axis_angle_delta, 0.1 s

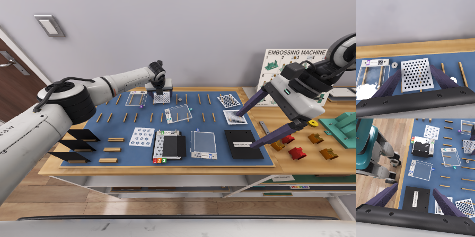R 382 -236 1022, 0 34 -94, 100 1 0, 120. L 729 102 880, 50 5 -87, 10 -100 0, 100. Base. Head 0 50. Camera 147 0 1352, 64 0 -77, 0 -100 0

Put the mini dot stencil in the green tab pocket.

right position: 0.0 0.0 0.0
left position: 0.0 0.0 0.1; rotation: 0.72 -0.17 -0.67 0.1; gripper: 9.6
base: 0.0 0.0 0.0
head: 0.1 -0.1
